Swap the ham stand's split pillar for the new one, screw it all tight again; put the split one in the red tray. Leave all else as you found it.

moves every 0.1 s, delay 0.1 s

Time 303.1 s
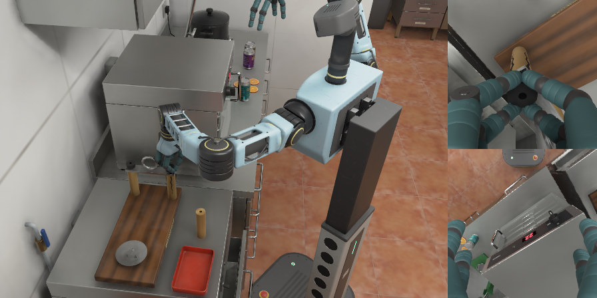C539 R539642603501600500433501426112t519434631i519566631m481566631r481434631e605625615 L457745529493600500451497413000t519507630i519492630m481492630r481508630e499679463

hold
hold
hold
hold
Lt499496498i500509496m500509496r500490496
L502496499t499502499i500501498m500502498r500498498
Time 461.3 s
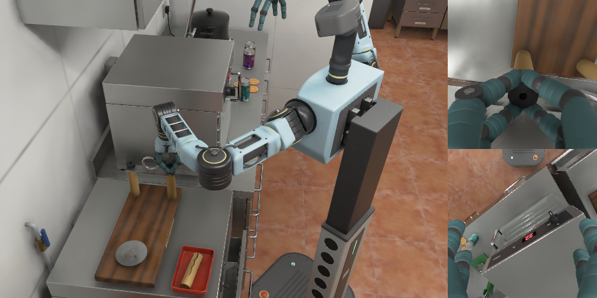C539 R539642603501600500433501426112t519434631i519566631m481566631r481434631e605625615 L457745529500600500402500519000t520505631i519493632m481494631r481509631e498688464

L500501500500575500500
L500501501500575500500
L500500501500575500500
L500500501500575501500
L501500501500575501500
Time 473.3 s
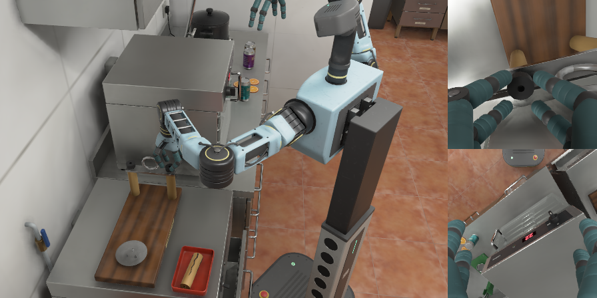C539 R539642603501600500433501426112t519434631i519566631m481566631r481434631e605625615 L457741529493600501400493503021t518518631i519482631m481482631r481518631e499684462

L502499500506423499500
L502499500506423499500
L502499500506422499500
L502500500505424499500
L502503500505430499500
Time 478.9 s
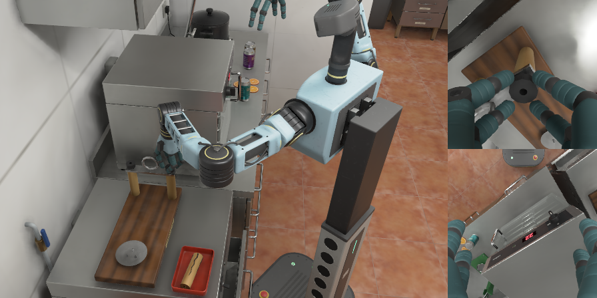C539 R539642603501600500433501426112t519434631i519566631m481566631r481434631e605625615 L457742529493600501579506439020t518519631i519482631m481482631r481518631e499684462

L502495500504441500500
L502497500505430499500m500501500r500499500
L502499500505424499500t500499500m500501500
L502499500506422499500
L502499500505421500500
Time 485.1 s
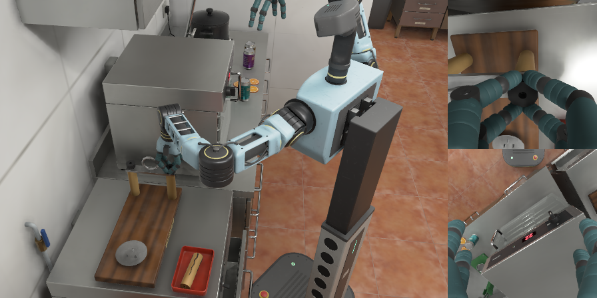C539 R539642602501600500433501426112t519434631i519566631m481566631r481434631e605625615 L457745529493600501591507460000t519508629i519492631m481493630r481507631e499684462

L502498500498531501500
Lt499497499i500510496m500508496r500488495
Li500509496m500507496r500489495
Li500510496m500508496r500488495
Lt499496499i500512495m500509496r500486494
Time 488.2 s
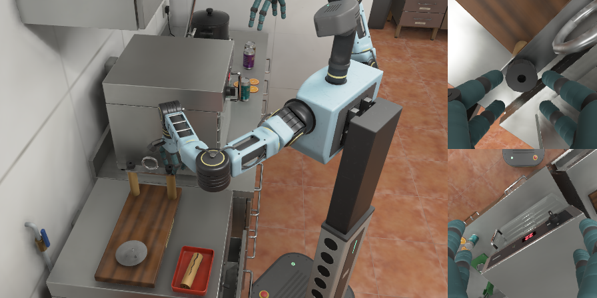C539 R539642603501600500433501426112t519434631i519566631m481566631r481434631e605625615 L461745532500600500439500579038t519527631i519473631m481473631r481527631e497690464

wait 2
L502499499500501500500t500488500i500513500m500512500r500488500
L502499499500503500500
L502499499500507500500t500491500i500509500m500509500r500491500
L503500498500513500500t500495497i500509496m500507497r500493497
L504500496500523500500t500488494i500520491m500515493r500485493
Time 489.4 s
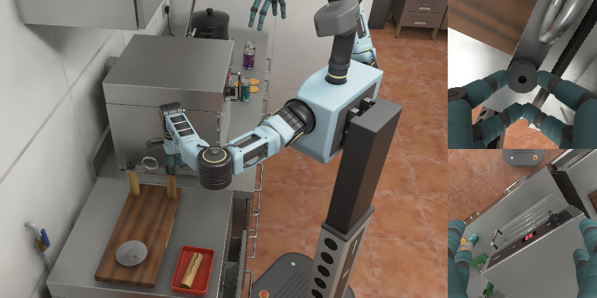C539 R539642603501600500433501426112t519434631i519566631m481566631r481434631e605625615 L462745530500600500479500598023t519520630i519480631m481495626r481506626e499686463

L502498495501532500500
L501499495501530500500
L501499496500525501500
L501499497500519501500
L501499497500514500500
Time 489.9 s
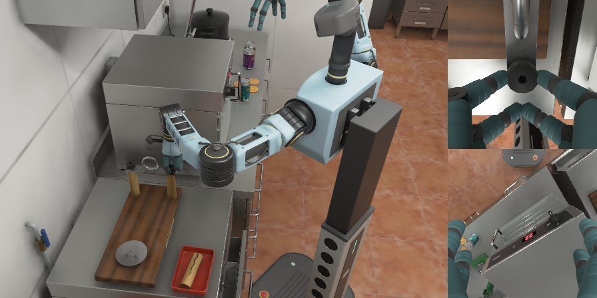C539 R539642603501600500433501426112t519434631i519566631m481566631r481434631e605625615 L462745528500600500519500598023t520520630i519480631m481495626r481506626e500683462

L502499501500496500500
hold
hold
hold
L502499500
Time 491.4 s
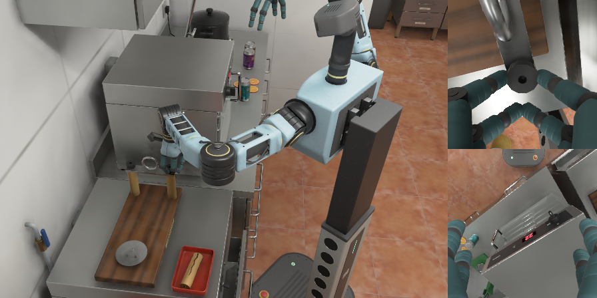C539 R539642603501600500433501426112t519434631i519566631m481566631r481434631e605625615 L461745527500600500534500594023t520520630i519480631m481495626r481506626e500682462

Li502530486
Li502530486
Lt499488496i501519493m500508496r500492496
Lt500498499i500503499m500501499r500499499
Lt500502500i500498500m500498500r500502500
L502499500500500501500t500504500i500496500m500496500r500504500
Lt500508500i500492500m500488502r500512502
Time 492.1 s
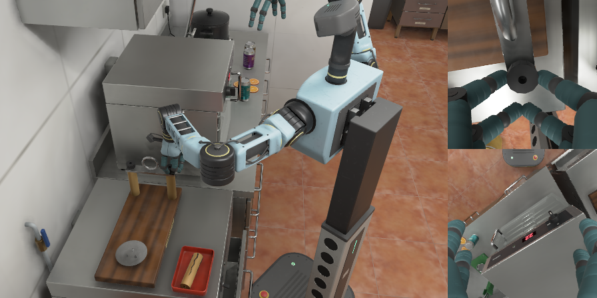C539 R539642603501600500433501426112t519434631i519566631m481566631r481434631e605625615 L461745527500600500530500595028t519522631i519478631m481492627r481508627e500682462

Lt500515500i500486499m500479503r500520503
L502496500t499510501i500490500m500479504r500520504
L502489500t499505501i500494500m500484503r500516503
L502479500i500499500m500491502r500510502
L501466500t500499500m500495501
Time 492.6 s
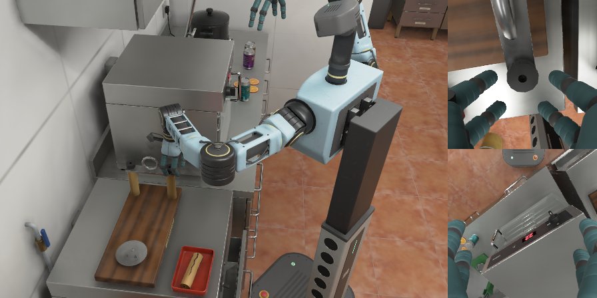C539 R539642603501600500433501426112t519434631i519566631m481566631r481434631e605625615 L462744527500600500530500595051t519534631i519467631m481471631r481529631e500681461

L503454498
L506447493m500498500
L512446485r500501500
L520451474
L526459464
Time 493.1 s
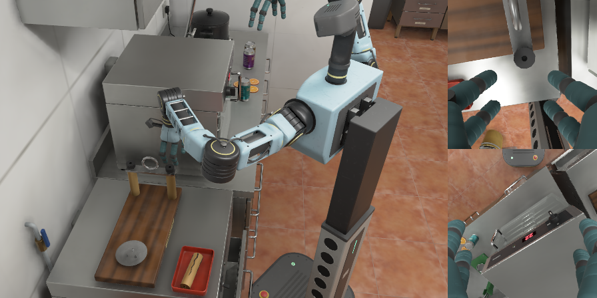C539 R539642603501600500433501426112t519434631i519566631m481566631r481434631e605625615 L463726525499600500530500595050t519533631i519467631m481467631r481532631e505673459

L529468459
L528475460
L523482468500500499500
L517488477
hold
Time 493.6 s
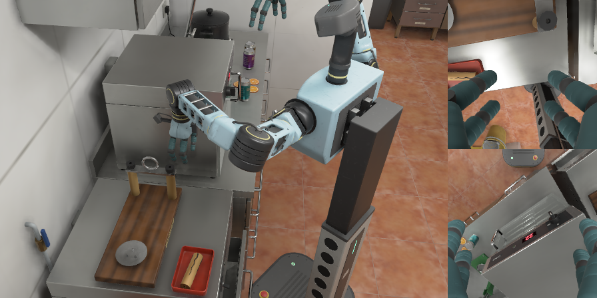C539 R540642602501600500433501426112t519434631i519566631m481566631r481434631e605625615 L473714510499600500530500595050t519533631i519467631m481467631r481533631e524660452

hold
hold
hold
hold
hold
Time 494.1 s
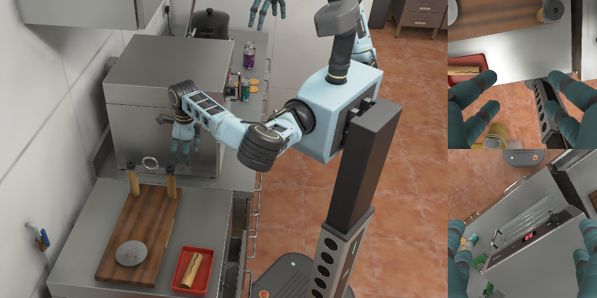C539 R539642603501600500433501426112t519434631i519566631m481566631r481434631e605625615 L474713508500600500530500595050t519533631i519467631m481467631r481533631e525659451

hold
hold
hold
hold
hold
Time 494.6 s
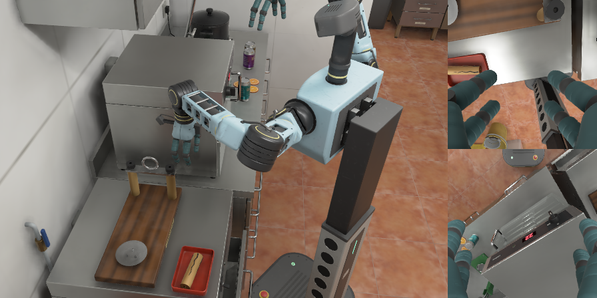C539 R539642603501600500433501426112t519434631i519566631m481566631r481434631e605625615 L474713508500600500530500595050t519533631i519467631m481467631r481533631e525659451

hold
hold
hold
hold
hold
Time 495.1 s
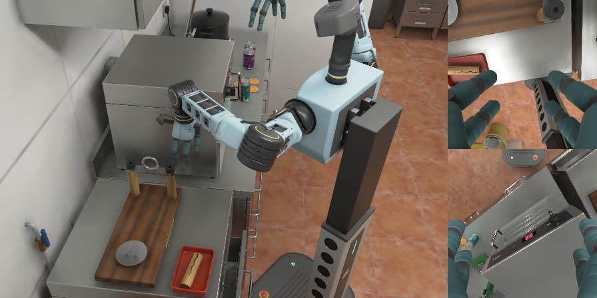C539 R539642603501600500433501426112t519434631i519566631m481566631r481434631e605625615 L474713508500600500530500595050t519533631i519467631m481467631r481533631e525659451

done
